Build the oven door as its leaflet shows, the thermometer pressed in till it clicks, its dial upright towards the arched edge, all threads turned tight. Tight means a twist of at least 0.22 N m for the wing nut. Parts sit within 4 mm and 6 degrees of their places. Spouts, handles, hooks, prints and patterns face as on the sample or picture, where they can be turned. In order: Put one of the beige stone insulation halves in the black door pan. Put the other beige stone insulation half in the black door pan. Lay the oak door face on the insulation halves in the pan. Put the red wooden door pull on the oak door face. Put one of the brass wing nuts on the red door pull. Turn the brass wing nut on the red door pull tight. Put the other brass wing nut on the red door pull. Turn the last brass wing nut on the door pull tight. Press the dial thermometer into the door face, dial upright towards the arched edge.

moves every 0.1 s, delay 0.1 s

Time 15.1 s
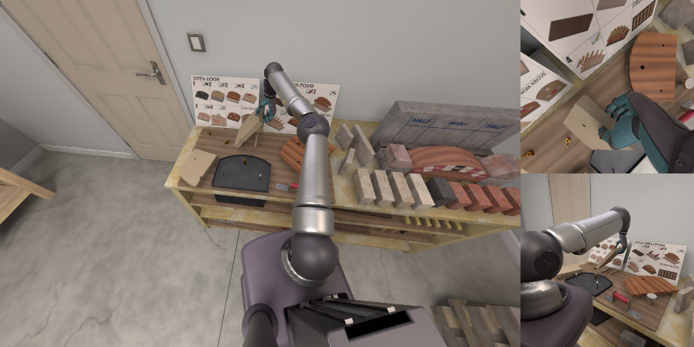C556 R500646442431573498572568508019t516532623i521567625m503565625r488564620l473568609e543592353

R501498499t501530486r500498500l500499500
hold
hold
R500493493500504500500t500530486i500485495r500497499l500499500
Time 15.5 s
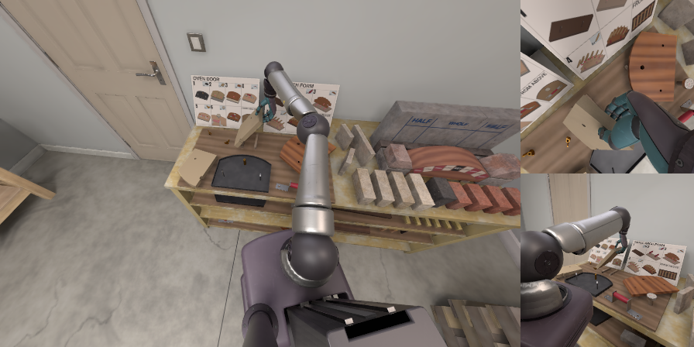C556 R501646442431573498572569508019t516532623i521567625m503565625r488564621l473567609e542592353

R500488485501508499500
R499482474501514497500
R497480463500519495500
R496483455499524494500
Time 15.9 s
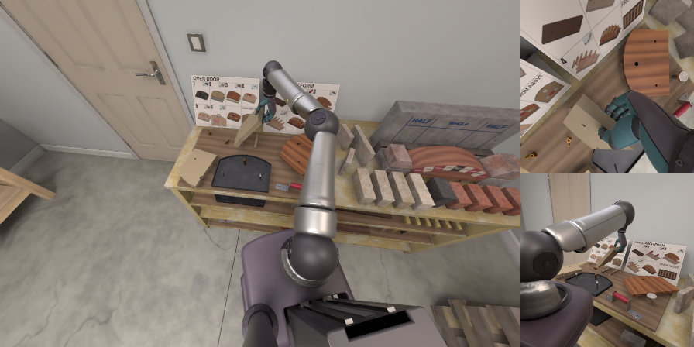C556 R500643438433574505574567502019t516532623i521567624m503565625r488564621l473567609e547587351

R495488449499528494500
R496494446499530496500
R496499445500530497500
R496503445500530500500e511463473
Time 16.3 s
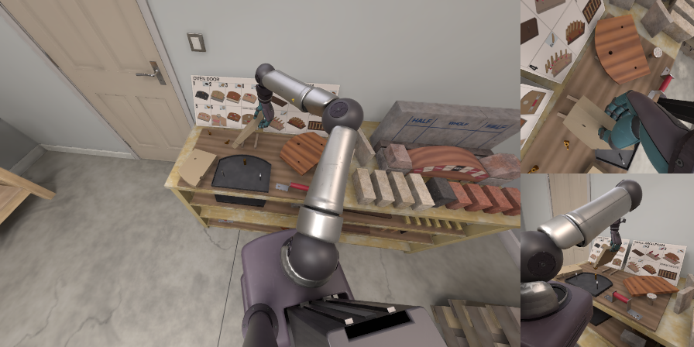C556 R499639424443578524576562479019t516532623i521567624m503565625r488564621l473567609e555573343

R495506446501530502500t500530486m502487495l500499500e508464472
R496509446503530504500e508466471
R496511447505530506500
R496513448508529507500
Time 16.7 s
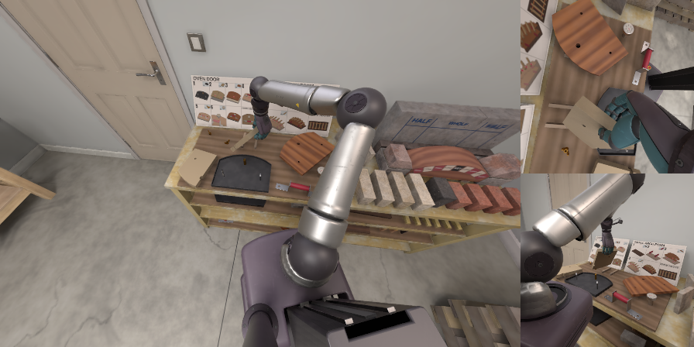C556 R497642408452577543565563457019t515532624i521566624m504565625r488564621l473566609e558561334

R496515450510528508500
R496517451512526509500
R496518453514525509500
R496519455516524509500
